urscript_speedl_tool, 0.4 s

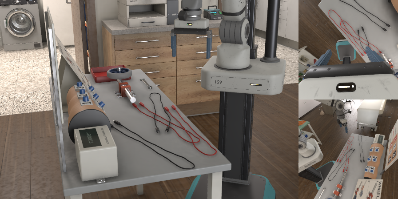R 137 332 1413, 0 100 0, -94 0 33, 110. Base. Camera 624, -1 33 94, 100 3 0

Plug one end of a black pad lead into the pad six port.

speedl(in_tool([0.001, 0.001, -0.001, 0.00, 0.00, 0.00]), a=5)
rq_move(0)
set_base([0.052, -0.010, 0.221])
